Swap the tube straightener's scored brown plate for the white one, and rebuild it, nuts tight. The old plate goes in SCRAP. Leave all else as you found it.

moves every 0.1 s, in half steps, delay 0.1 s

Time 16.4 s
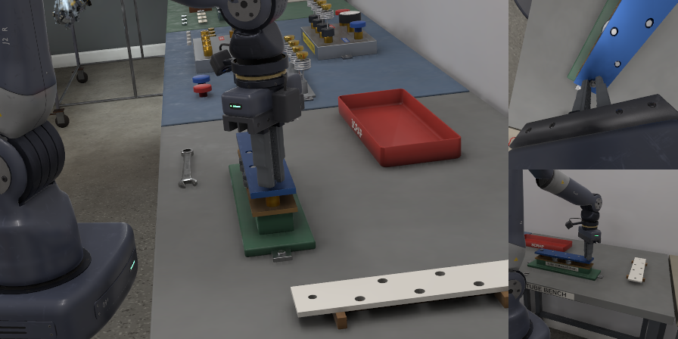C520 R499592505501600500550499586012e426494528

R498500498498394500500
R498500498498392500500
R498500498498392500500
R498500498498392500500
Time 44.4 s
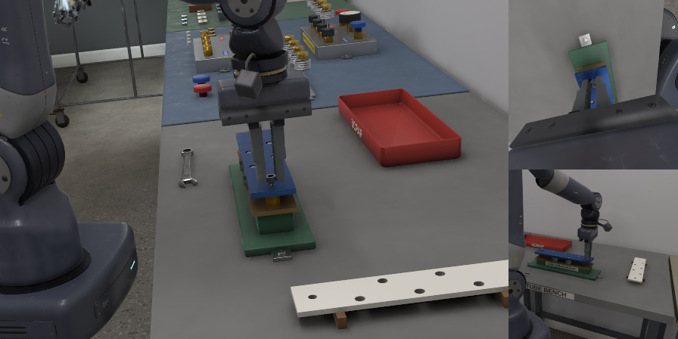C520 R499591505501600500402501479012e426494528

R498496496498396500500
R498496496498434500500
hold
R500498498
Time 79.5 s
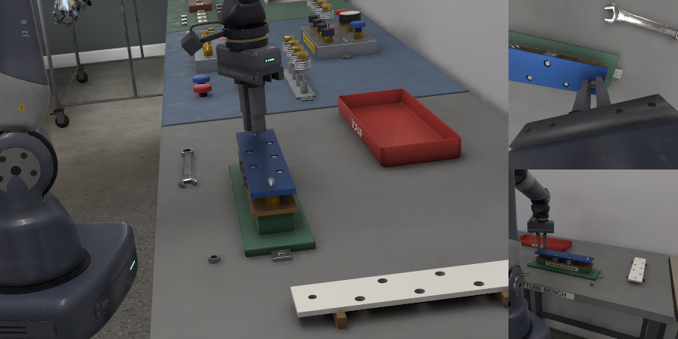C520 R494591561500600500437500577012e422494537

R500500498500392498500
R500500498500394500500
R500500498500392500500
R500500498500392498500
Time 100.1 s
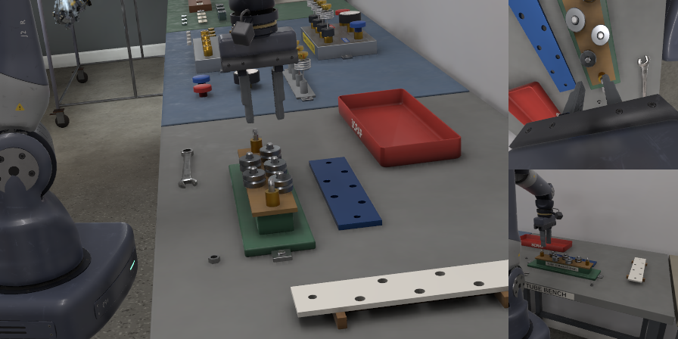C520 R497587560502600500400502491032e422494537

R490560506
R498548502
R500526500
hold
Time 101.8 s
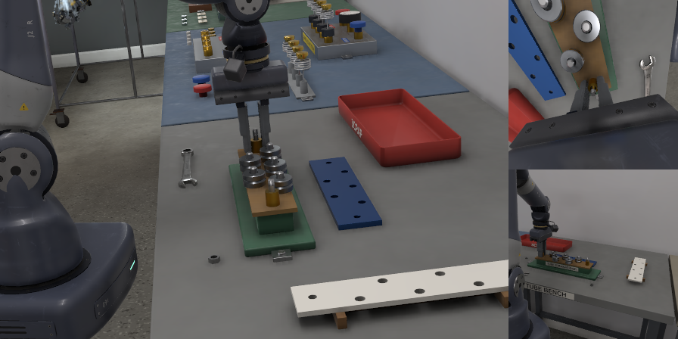C520 R494599561501600501400502491017e425494538

hold
R500480500
R500460500
R498444498
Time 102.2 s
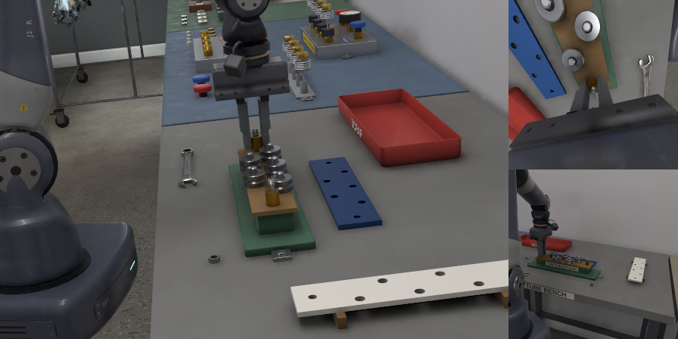C520 R494596561501600501400501491017e425494538

R494438502
R476452526
R456474552
R442504568
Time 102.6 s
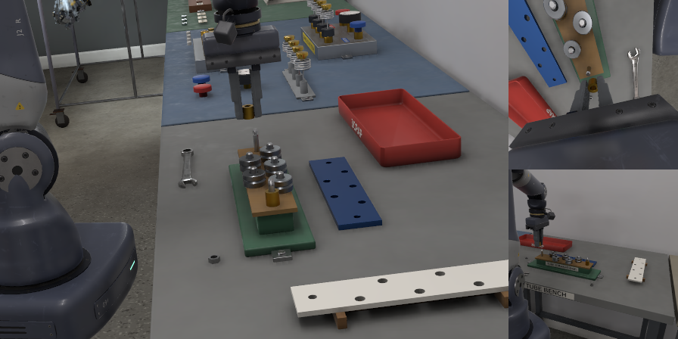C520 R491585565502600501400502491017e418493536

R439528572
R454562556
R472586534
R488590516
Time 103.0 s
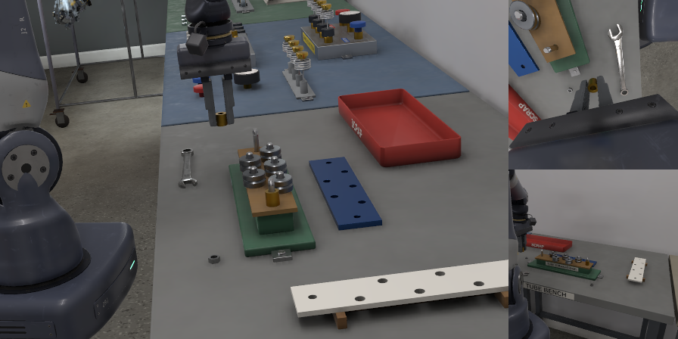C520 R480594579502600500400502491017e416493538

R496578504
R500554498
R500532498
R500514498
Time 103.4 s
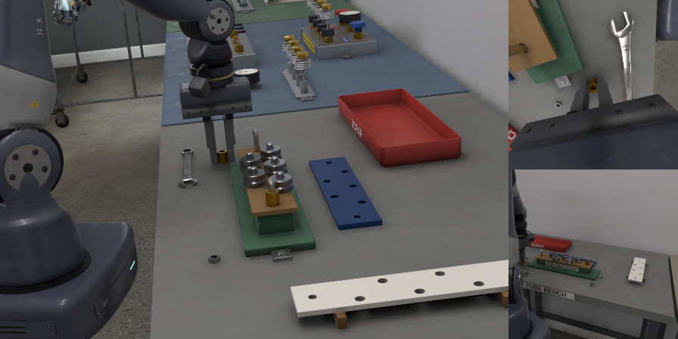C520 R479609580501600501400501491017e425495544

R500504498
hold
hold
R500500498500500500515
hold
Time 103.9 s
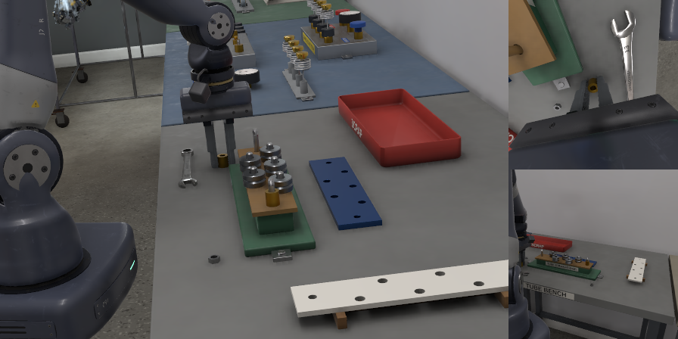C520 R479610580501600501400501491017e426495544

hold
hold
hold
hold
R500472498
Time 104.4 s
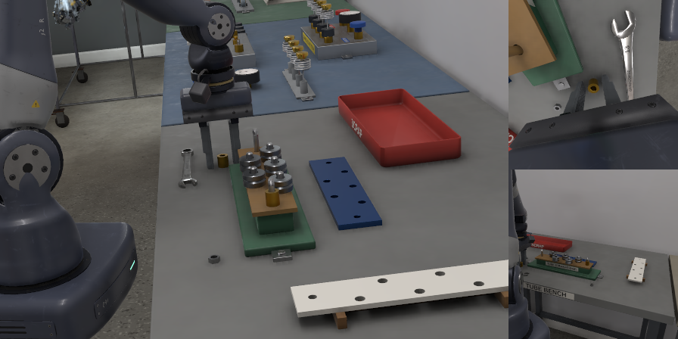C520 R479610580501600501400501491032e426495544

R500444498
R500420494
R506410486
R522420462
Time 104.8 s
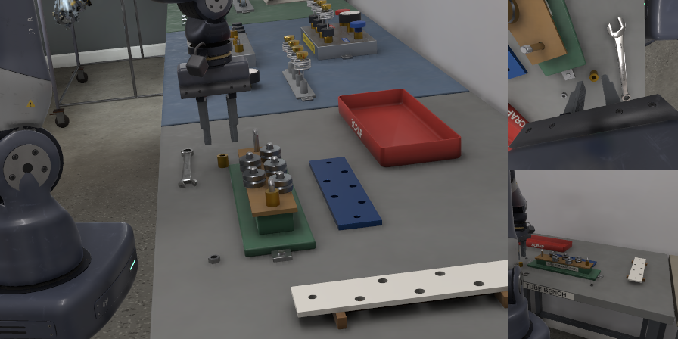C520 R480597580501600501400502491032e420494540

R538444440500498500514
R549470424
R555488416498500500500
R557498414
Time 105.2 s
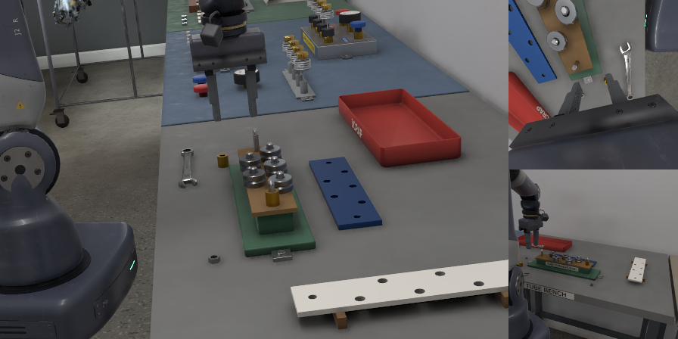C520 R488587566501600501400502491046e416493536

R555506416
R544528438
R526552464
R512556484
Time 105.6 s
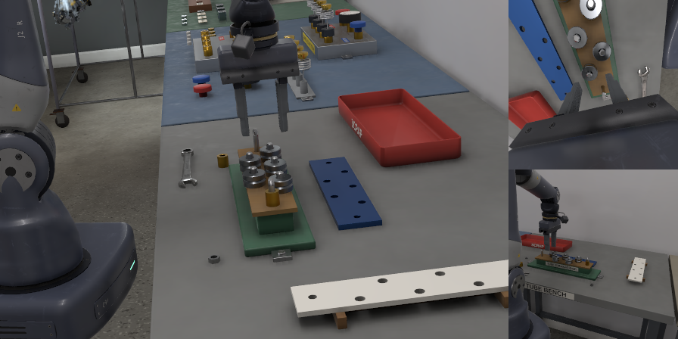C520 R499591551501600501400501491046e422494536

R504546494
R500524498
R498508498
hold
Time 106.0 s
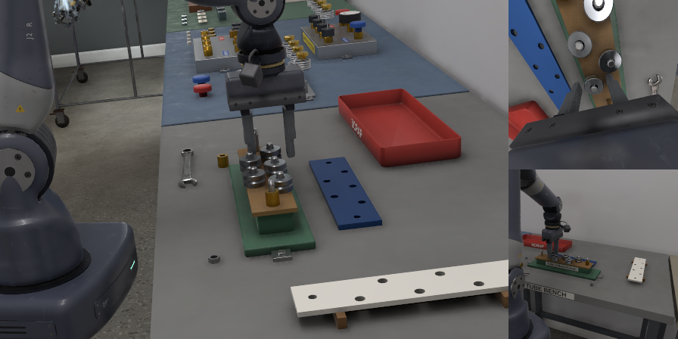C520 R500598550501600500400501491046e428495537

R500500500500500500460
R500498500500500500460
R498498500500500500460
hold
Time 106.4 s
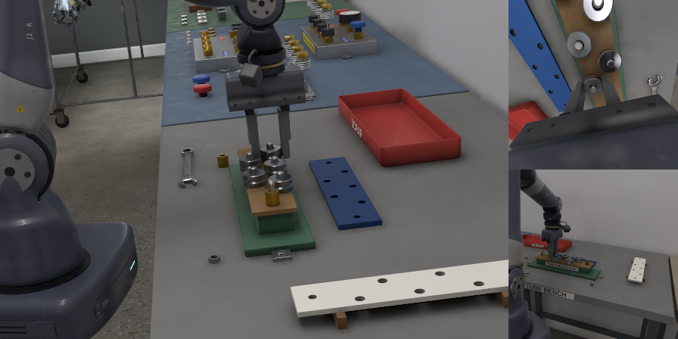C520 R499599550501600500400501491032e428495537

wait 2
R500480498
R500460498
R498444498
R500438504
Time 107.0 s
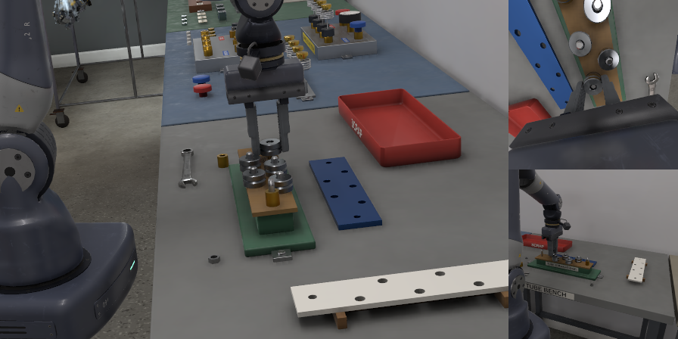C520 R500595550501600500400501491031e426494536

R514450530
R530468558
R541490580
R547504590
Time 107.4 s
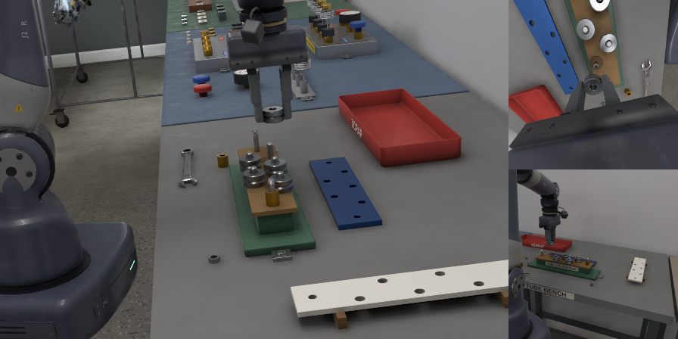C520 R503584556501600500400501491031e425494537

R549518590
R545534584
R532562562
R520584536
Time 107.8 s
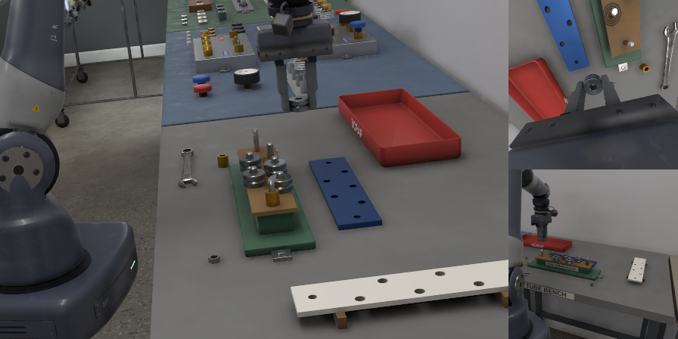C520 R513588576501600500400501491031e439499545

R510584514
R502570502
R500552498
R498532498
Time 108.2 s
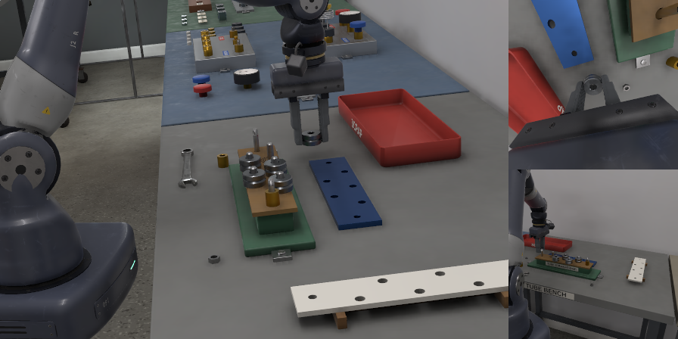C520 R516606581501600500400501491031e448503551

R498512498
hold
hold
hold
hold
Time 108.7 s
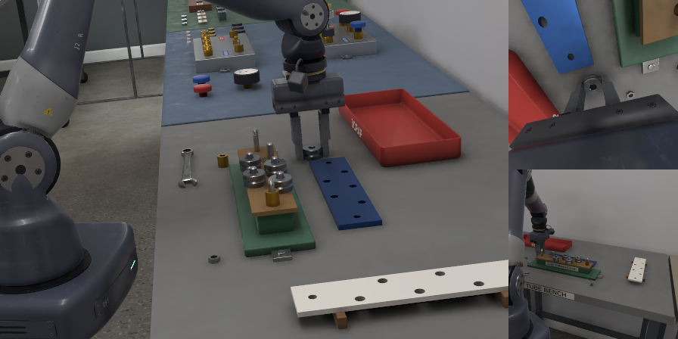C520 R516610581501600500400501491031e450505552

hold
hold
R498498498500500500515
hold
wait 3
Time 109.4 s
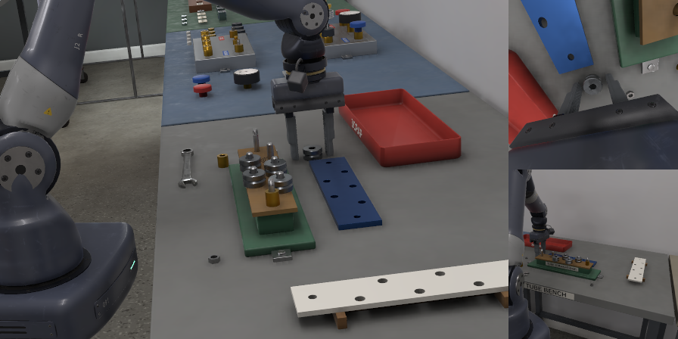C520 R516610581501600500400501491046e450504551

hold
R498472498
R498444496502500500500
R494420494
R490410486
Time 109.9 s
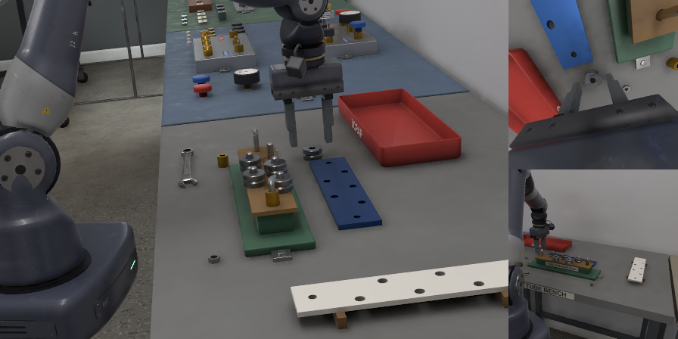C520 R516602580501600501400501491046e448503550

R476420462
R462442438
R451468422
R449490414
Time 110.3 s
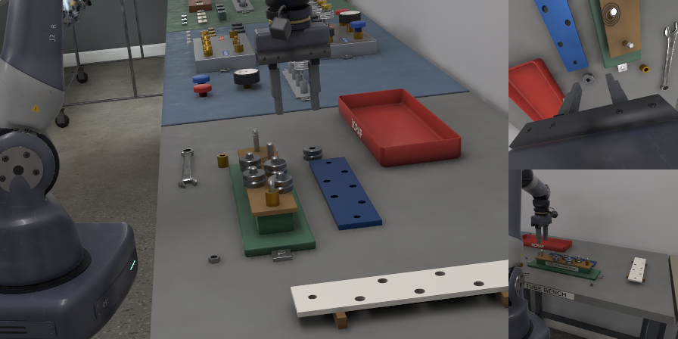C520 R510587571502600501400502491046e437498544

R447500412
R447500412498500500500
R447500412
R449504416
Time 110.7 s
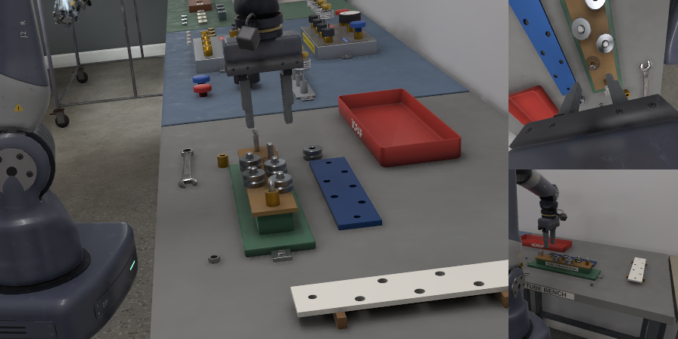C520 R499587552502600501400502491046e423494536

R464528438
R480552464
R494556486
R498542496
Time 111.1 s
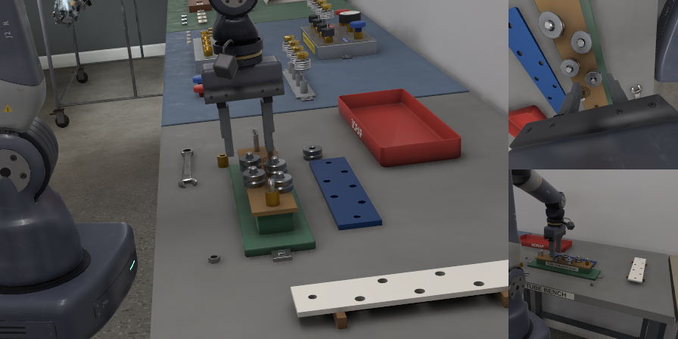C520 R492594541501600501400501491046e417493534

R500524498
hold
hold
R500498500500500500460
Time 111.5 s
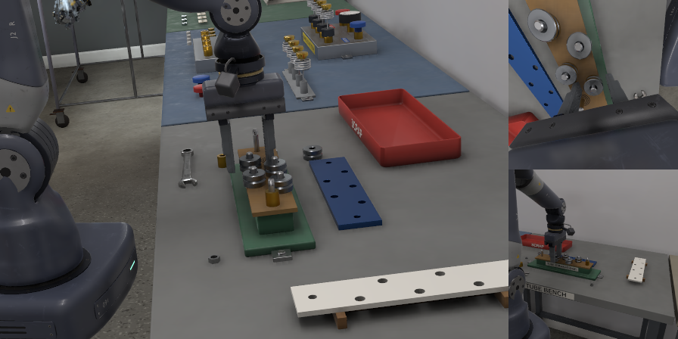C520 R492599541501600500400501491046e421493534

R500498500500500500460
R500498500500500500460
R498500500500500500464
hold
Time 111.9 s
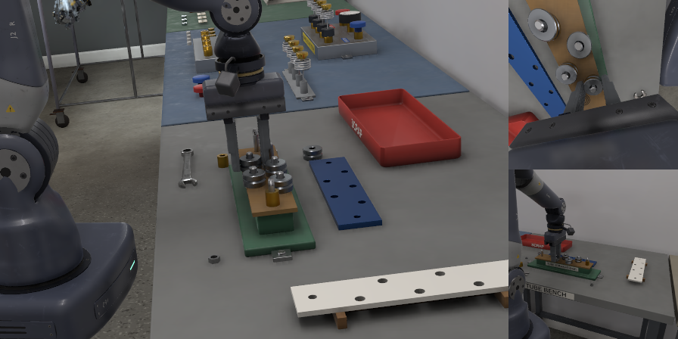C520 R492599541501600500400501491032e421493534

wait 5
R500502500
hold
hold
R500464500
R494432500
R468440502
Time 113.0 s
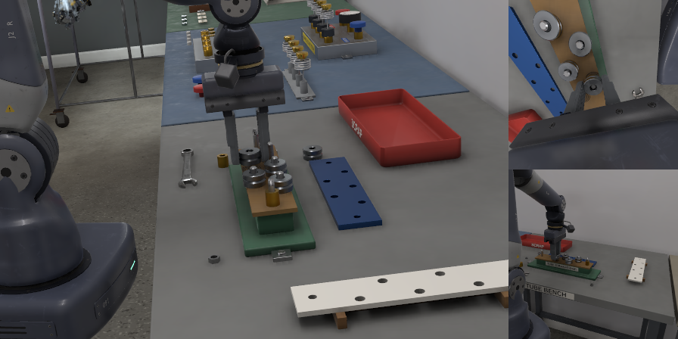C520 R492594541501600500400501491031e419493534

R440470506
R424506509
R422536509
R444564504
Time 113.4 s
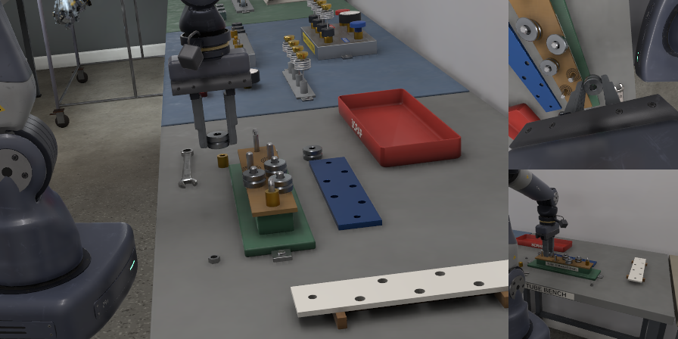C520 R479590543502600500400502491031e405493532

R470580502
R488574500
R496558500
R500538500
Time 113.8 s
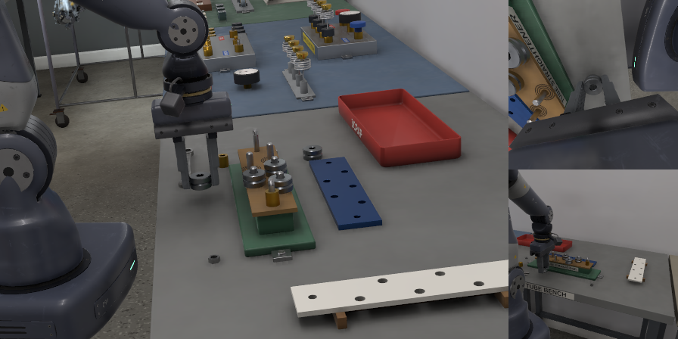C520 R473606543501600500400501491031e407493533

R502524500
R502512498
R500504498
hold
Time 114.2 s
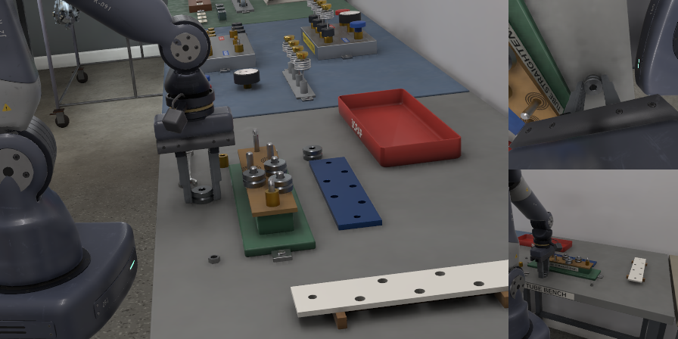C520 R473610543501600500400501491031e412493533

hold
R500504498500500498515
hold
hold
hold
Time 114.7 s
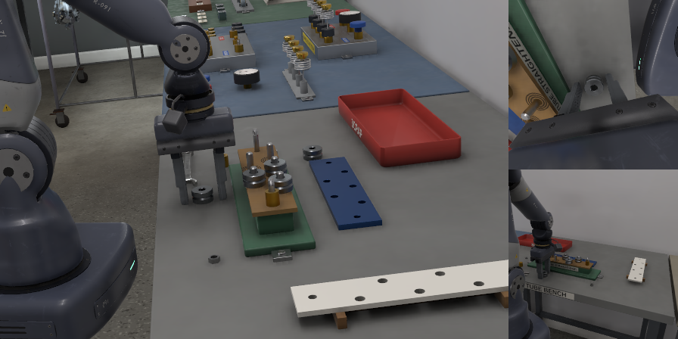C520 R473610543502600500400502491046e412493533

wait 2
R496472498
R498440498
R506414496
R518406492
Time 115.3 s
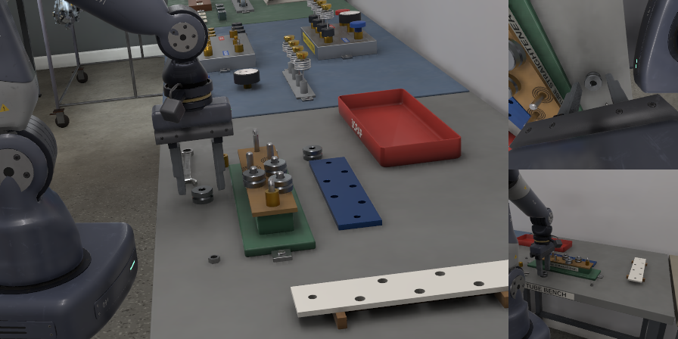C520 R473604543502600500400502491046e406493533

R548422482
R578448473500500502500
R598476467
R600496465
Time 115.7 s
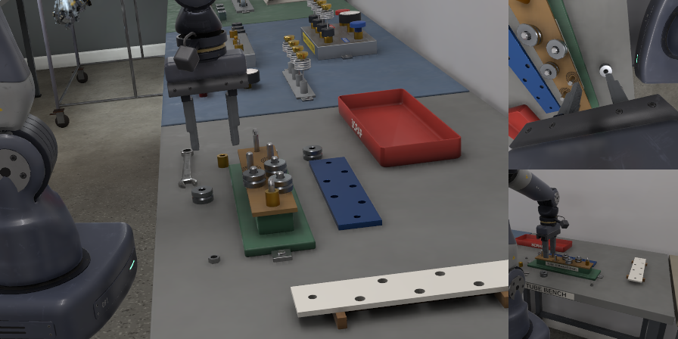C520 R483588540502600500400502491046e406493533

R578524471
R554548482
R526554492
R508548496
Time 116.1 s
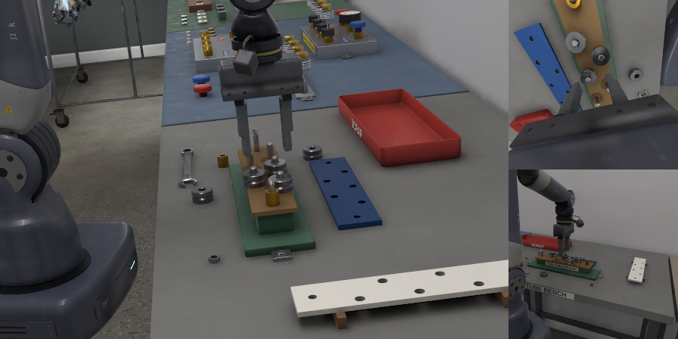C520 R500592534501600500400501491046e424494533

R500526498
hold
R498500500
R498500500500500500460
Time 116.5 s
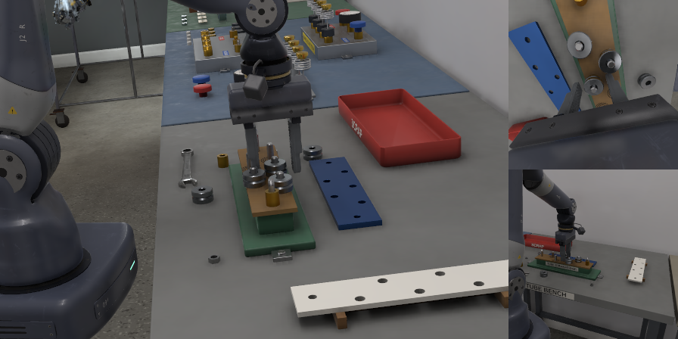C520 R501599534501600500400501491046e428495533

R498500500500500500460
R498500500500500500460
R498498500500500500466
hold
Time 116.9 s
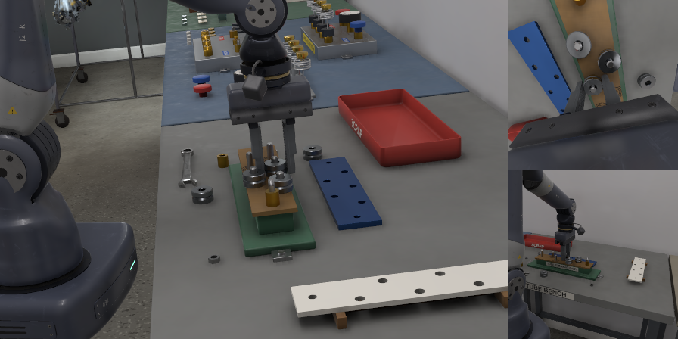C520 R501599534501600500400501491032e428495533

R500498498
hold
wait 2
R498462500
R492430498
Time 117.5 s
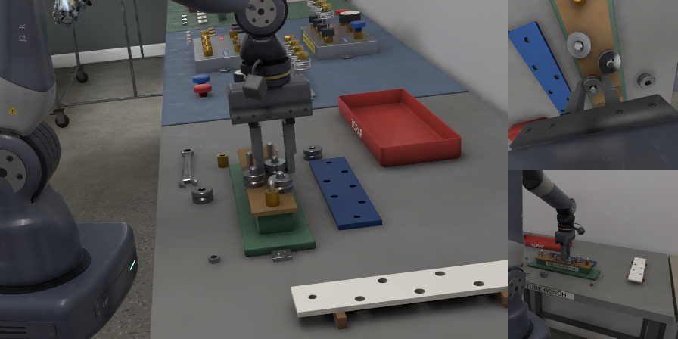C520 R501599534501600500400501491031e428495533

R462438496
R430468492
R406496491
R400520489
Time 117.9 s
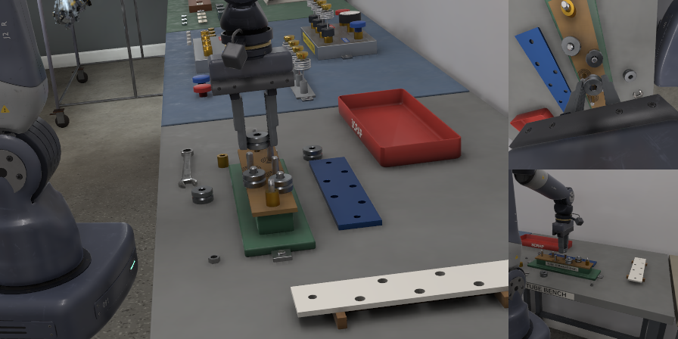C520 R493588533501600500400501491031e415493533

R416552491
R438576494
R468582496
R490574498
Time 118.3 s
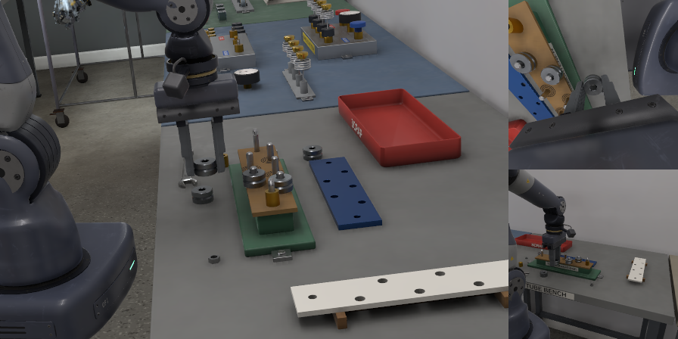C520 R475598532501600500400501491031e403493533

R500554500
R500532500
R500516498
hold
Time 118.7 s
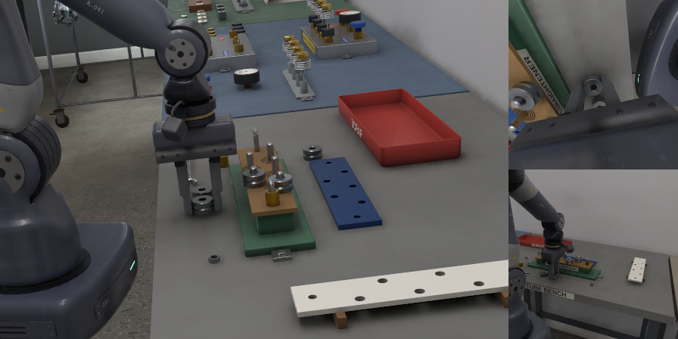C520 R474610531501600500400501491031e412493533

hold
R500502498500500498515
hold
R500502498500500500500
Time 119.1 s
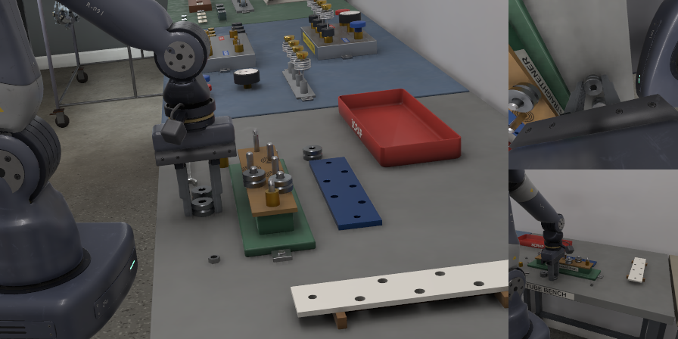C520 R474610531502600500400502491035e412493533

hold
hold
hold
R496472500
R498438498
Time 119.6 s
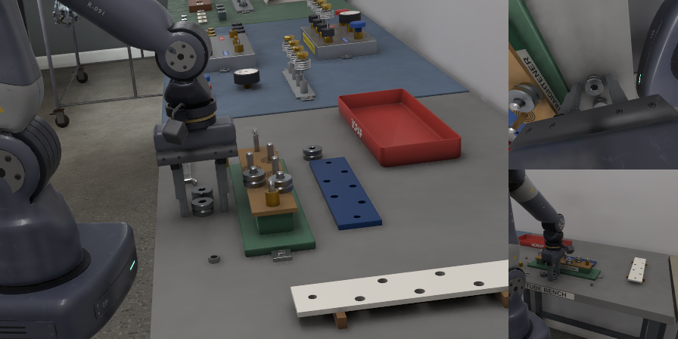C520 R474610531502600500400502491046e412493533

R508410496
R524402490
R556424480
R584458471
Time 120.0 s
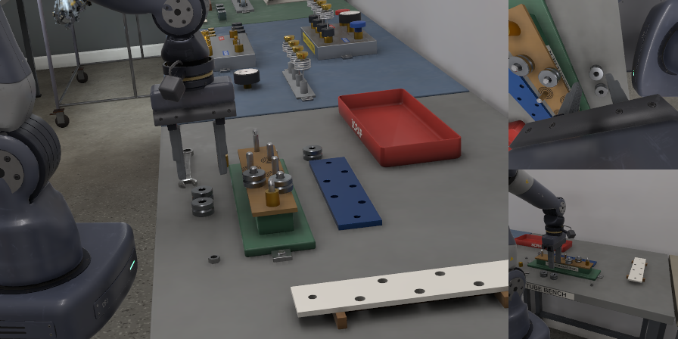C520 R476593530502600500400502491046e402493533

R582504473
R562540480
R532554490
R512550496
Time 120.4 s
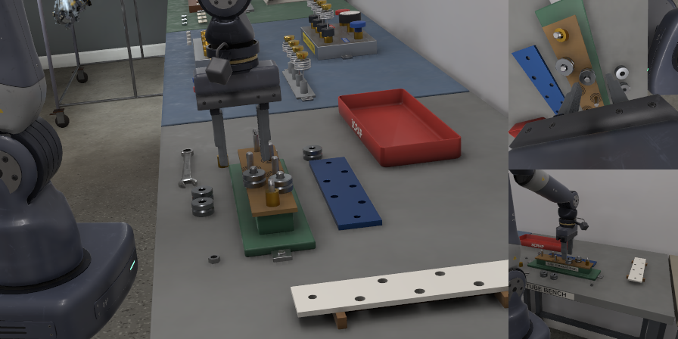C520 R492592525501600500400501491046e417493532

R500528500
R498508500
hold
R498500498500500500460
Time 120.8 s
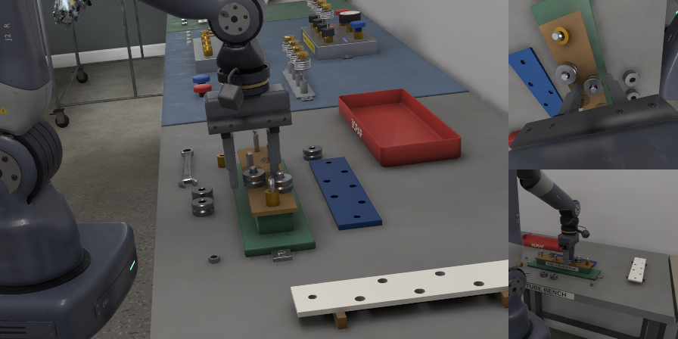C520 R493599525501600500400501491046e422493532

R500500498500500500460
R500500500500500500460
R500500500500500500467
hold
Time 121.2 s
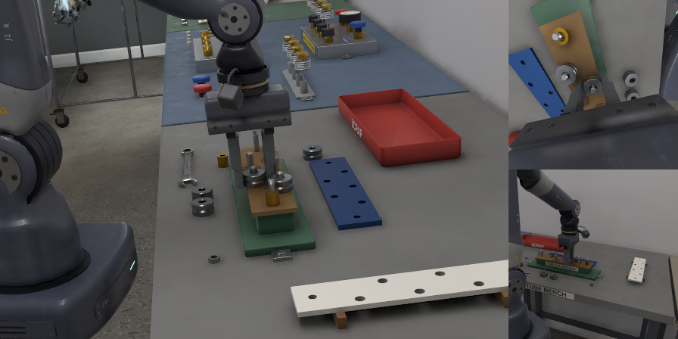C520 R493599525501600500400501491032e422493532

hold
R498462498
R492430498
R468438490
R442470482
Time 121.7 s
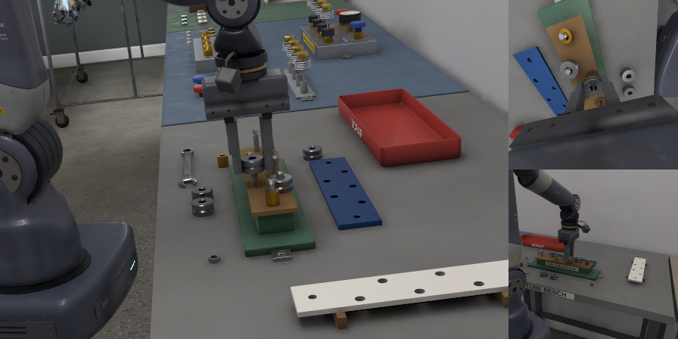C520 R493592525502600500400502491031e417493532

R428506477
R426538477
R448566482
R470580488
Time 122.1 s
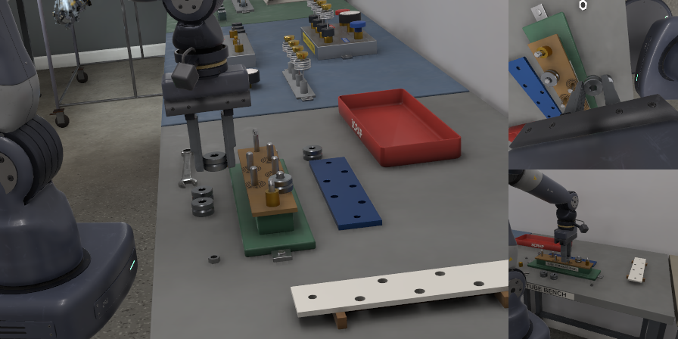C520 R479592521502600500400502491031e405493534

R488574494
R498556498
R500538500
R500526500
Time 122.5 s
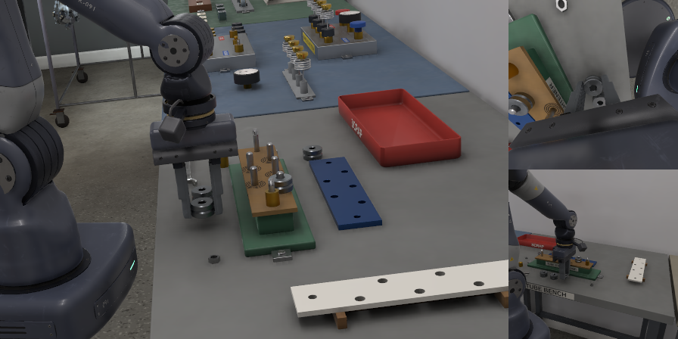C520 R475607519501600500400501491031e412493532

R500512500
hold
R500502500
hold
R500502500500500498515
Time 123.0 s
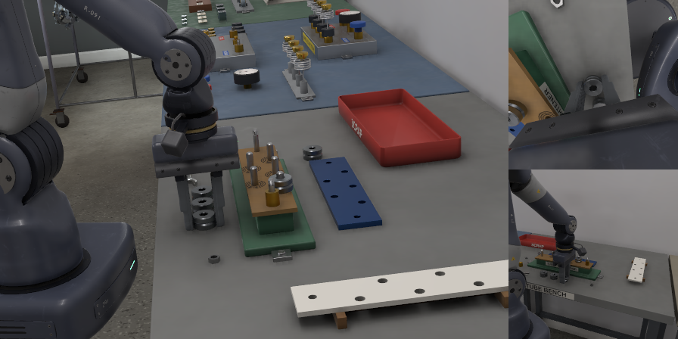C520 R475610519501600500400501491031e415493532

hold
hold
hold
hold
